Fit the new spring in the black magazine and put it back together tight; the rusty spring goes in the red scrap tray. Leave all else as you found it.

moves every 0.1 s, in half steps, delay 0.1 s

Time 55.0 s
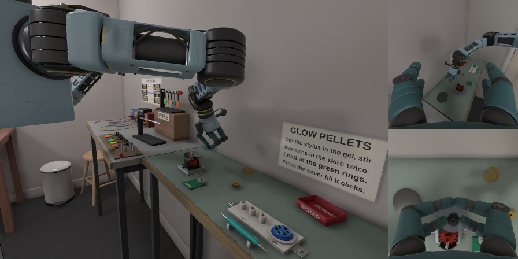C513 R524557437528594518555500416000t519494609i519508608m481517609r481483609e513486352 L446481467588512455454504411112t519566631i519434631m481434631r481566631e346528471

R523584507
R508576501
R498556500i500498499
R496536498
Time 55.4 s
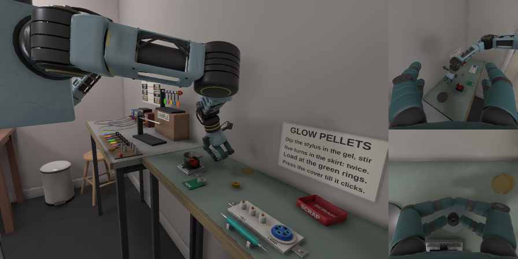C513 R529572438529594519554500416000t519494609i519508608m481517609r481483609e512492357 L446481467588512455454504411112t519566631i519434631m481434631r481566631e346528471

R498518498
R498506498
hold
hold
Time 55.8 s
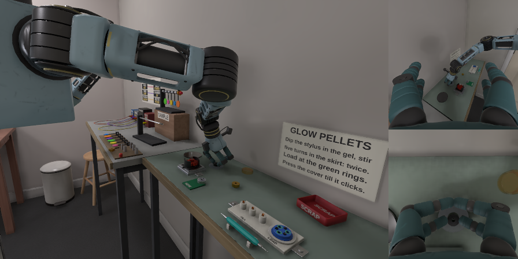C513 R529575438529594519554500416000t519494609i519507608m481517609r481483609e511493357 L446481467588512455454504411112t519566631i519434631m481434631r481566631e346528471

hold
Rt500499500i500500499m500498499r500502499
R500496500t500493500i500506500m500501499r500499499
Rt500487501i500512501m500503500r500497500
Rt500486500i500513501m500504500r500496500
R498498498
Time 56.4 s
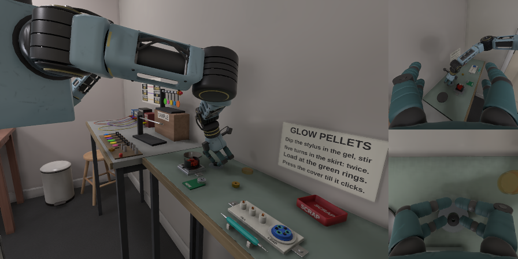C513 R529575439529594519554500416009t519488609i519512608m481518609r481482609e511493357 L446481467588512455454504411112t519566631i519434631m481434631r481566631e346528471

R498496498
R498486498
R498474498
R498450498
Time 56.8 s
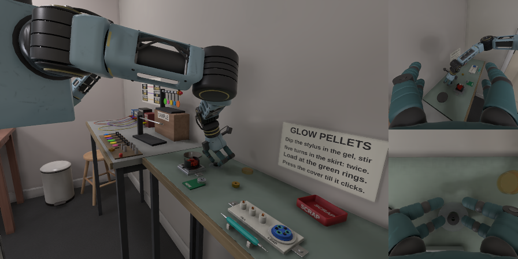C513 R529574439529594519554500416027t519478609i519521609m481521609r481479609e511493357 L446481467588512455454504411112t519566631i519434631m481434631r481566631e346528471

R495430495
R473414487
R446414477
R415436466
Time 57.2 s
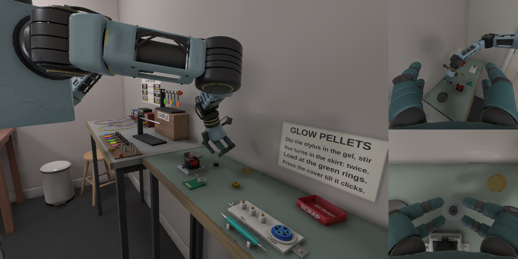C513 R526561437529594519554501416027t519478609i519522609m481521609r481479609e513486352 L446481467588512455454504411112t519566631i519434631m481434631r481566631e346528471

R396468457
R400508458
R419536466
R452556480e496520514
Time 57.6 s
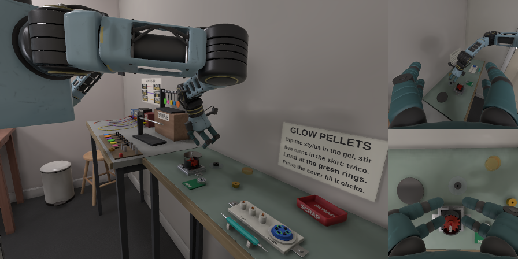C513 R511555432529594520554501416027t519478609i519522609m481521609r481479609e514485349 L445481467588512455454504411112t519566631i519434631m481434631r481566631e346528471

R477560491e496520516
R492548497
R498532498
R498516498
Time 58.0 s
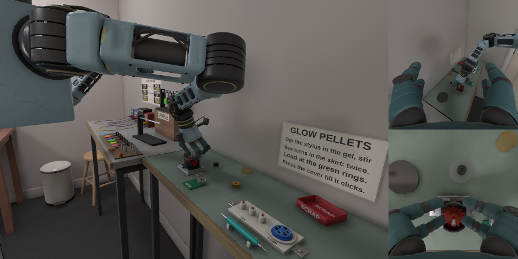C513 R505565429529594519554500416027t519478609i519522609m481521609r481479609e513489351 L446481467588512455454504411112t519566631i519434631m481434631r481566631e346528471

hold
hold
hold
R500500498t500505500i500495500m500495500r500505500
hold
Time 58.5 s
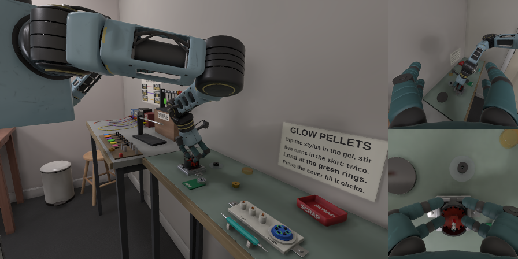C513 R505567429529594519554500416027t519478609i519522609m481521609r481479609e513490351 L446481467588512455454504411112t519566631i519434631m481434631r481566631e346528471

Rt500505500i500495500m500495500r500505500
R498500498t500505500i500495500m500495500r500505500
Rt500505500i500495500m500495500r500505500
Rt500505500i500495500m500499500r500501500
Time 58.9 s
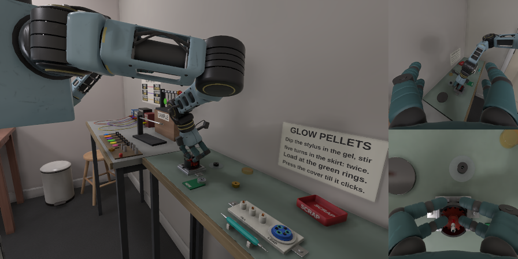C513 R505568429529594519554500416016t519484609i519516609m481516609r481484609e513490351 L446481467588512455454504411112t519566631i519434631m481434631r481566631e346528471

Rt500505500i500495500m500501500r500499500
Rt500505501i500495500
Rt500505501i500495500
Rt500505500i500495500
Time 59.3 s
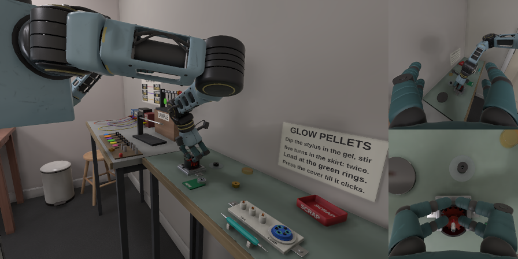C513 R505568429529594519554500416004t519491609i519510609m481516609r481484609e513490351 L446481467588512455454504411112t519566631i519434631m481434631r481566631e346528471

Rt500501500i500499500m500499500r500501500
Rt500501498i500498498m500497498r500504498
R498496498t500500498i500499498r500503498
R498494498t500501498i500498498m500496498r500503498
R500488498i500499499m500498499r500502499
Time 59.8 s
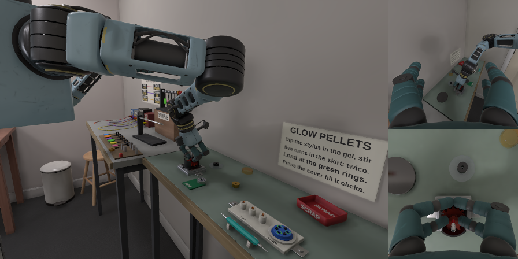C513 R505567429529594519554500416000t519494608i519507608m481515609r481485609e513490351 L446481467588512455454504411112t519566631i519434631m481434631r481566631e346528471

R500482498
R498472498m500498499
R498460500
R498452500
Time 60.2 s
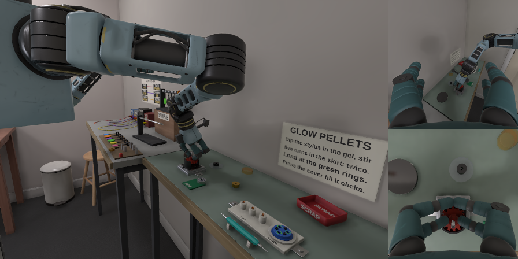C513 R505565429529594519554500416000t519494608i519507608m481515609r481485609e513489350 L446481467588512455454504411112t519566631i519434631m481434631r481566631e346528471

R498450498
R498456498
R498466498
R500480500
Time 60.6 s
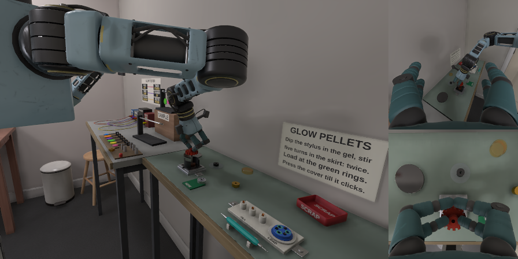C513 R505556429529594519554500416000t519494608i519507608m481515609r481485609e514485348 L446481467588512455454504411112t519566631i519434631m481434631r481566631e346528471

hold
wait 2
R498498498
hold
R492498503
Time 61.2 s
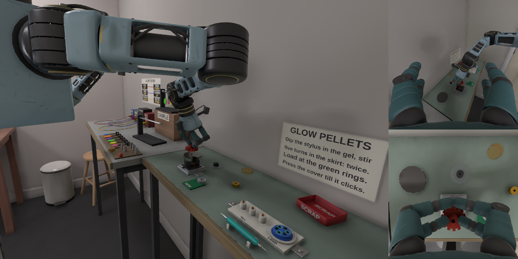C513 R505554429529594519554500416000t519494608i519507608m481515609r481485609e514485348 L446481467588512455454504411112t519566631i519434631m481434631r481566631e346528471

R481498508
R461498520
R440498531
R418498543e483500578
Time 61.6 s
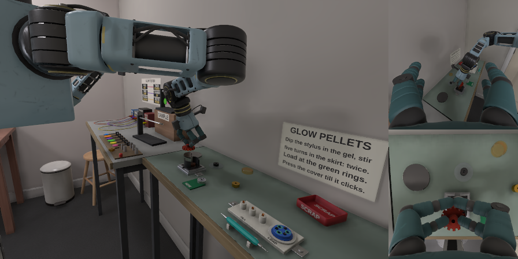C513 R499554433529594519554500416000t519494608i519507608m481515609r481485609e513485354 L446481467588512455454504411112t519566631i519434631m481434631r481566631e346528471

R403500551
R399514552
R408532545
R436558531
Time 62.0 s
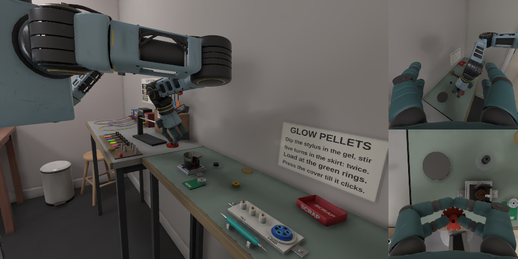C513 R484555441529594519554500416000t519494608i519507608m481515609r481485609e510486366 L445481467588512455454504411112t519566631i519434631m481434631r481566631e346527470

R466576514
R488578503
R498568498
R500548496
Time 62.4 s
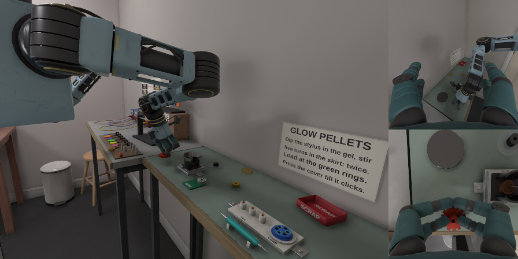C513 R478568445529594518554500416000t519494608i519507608m481515609r481485609e505493375 L445481467588512455454504411112t519566631i519434631m481434631r481566631e346527470

R500530498
hold
R500504498
hold
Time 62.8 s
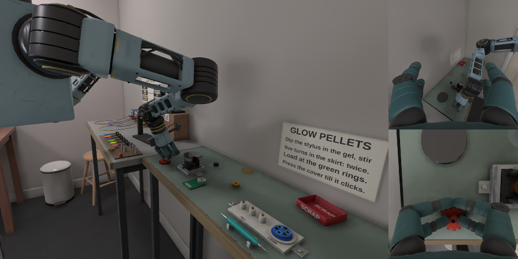C513 R478574445529594519554500416000t519494608i519507608m481515609r481485609e504496375 L445481467588512455454504411112t519566631i519434631m481434631r481566631e346527470

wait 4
R502500496
hold
hold
R498498498
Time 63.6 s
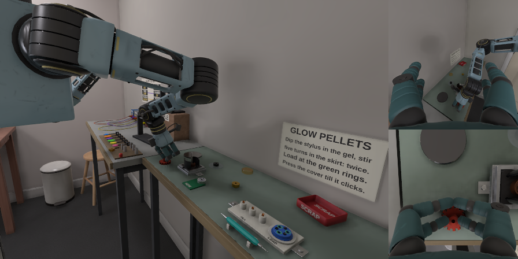C513 R478574444529594519554500416000t519494608i519507608m481515609r481485609e504496375 L445481467588512455454504411112t519566631i519434631m481434631r481566631e346527470

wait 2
R500498498t500496500i500504500m500501499r500499499
R500496498t500488501i500511501m500506500r500494500
Rt500484501i500516501m500509500r500491500
Rt500486501i500514501m500508501
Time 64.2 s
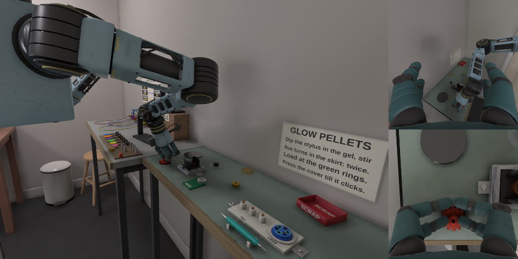C513 R478573444529594519554500416006t519489608i519511609m481517608r481483609e504496375 L445481467588512455454504411112t519566631i519434631m481434631r481566631e346527470

hold
R500496498t500497500
R500488498
R500476498
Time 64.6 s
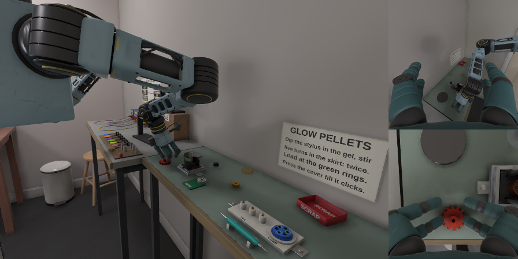C513 R478573444529594519554500416033t519476609i519524610m481524609r481476609e504496375 L445481467588512455454504411112t519566631i519434631m481434631r481566631e346527470

R500454498
R503432494498500502500
R526420483495500507500
R554422468490500515500
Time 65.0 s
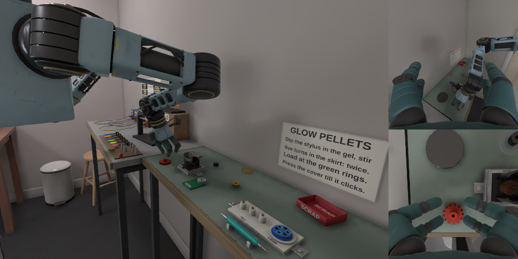C513 R479564444528594519554500416033t519476609i519525610m481524609r481476609e506491372 L445481467588512455454504411112t519566631i519434631m481434631r481566631e346527470

R586446452485500522500
R604476442481500526500
R608504438481500528500
R597522443483500526500
